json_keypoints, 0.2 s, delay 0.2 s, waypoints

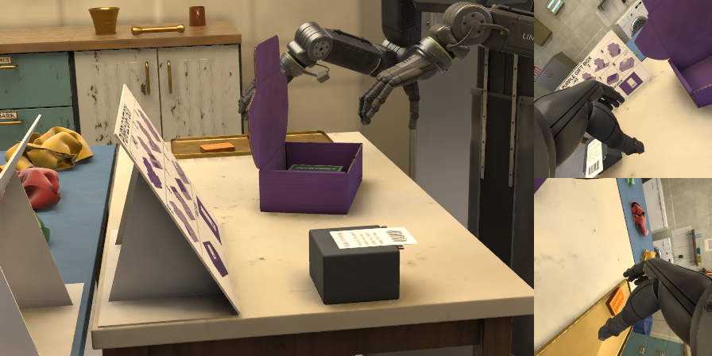R 371 -319 110, -2 -44 -90, 100 -2 -1, 81, tips 13 -11 103, 18 89 104, 4 90 105, -11 90 102, -24 88 86. L 483 282 201, 15 -7 -99, -89 42 -17, 70, tips 12 2 104, 17 -81 105, 3 -81 106, -10 -81 102, -23 -81 89. Base. Camera 1402 1439 497, -49 -83 -26, -86 51 -3
{"right": {"points": [372.8, -266.6, 217.6, 320.6, -318.1, 110.1, 421.1, -320.4, 109.4], "thumb": [12.9, -10.7, 103.1], "index": [17.6, 89.2, 104.1], "middle": [3.7, 89.7, 105.2], "ring": [-10.6, 90.4, 102.4], "little": [-23.6, 87.8, 85.8]}, "left": {"points": [464.7, 290.7, 318.9, 443.0, 300.6, 193.1, 523.0, 263.0, 208.2], "thumb": [12.3, 1.7, 104.5], "index": [17.2, -80.6, 105.4], "middle": [3.3, -80.8, 105.6], "ring": [-10.3, -80.8, 102.1], "little": [-23.2, -81.2, 89.3]}, "base": [0.0, 0.0, 0.000]}

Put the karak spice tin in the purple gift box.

{"right": {"points": [436.9, -360.3, 207.2, 381.0, -408.3, 100.0, 481.1, -418.5, 99.6], "thumb": [12.9, -10.8, 103.6], "middle": [3.7, 89.9, 105.2], "ring": [-10.6, 89.6, 102.3], "little": [-23.2, 88.0, 85.4]}, "left": {"points": [465.1, 290.4, 318.6, 443.3, 300.6, 192.8, 523.4, 262.9, 207.9], "thumb": [12.4, 1.6, 104.5], "index": [17.2, -80.8, 105.3], "middle": [3.3, -81.0, 105.6], "ring": [-10.3, -80.6, 101.9], "little": [-23.1, -80.6, 89.8]}, "base": [0.5, -1.0, 0.001]}
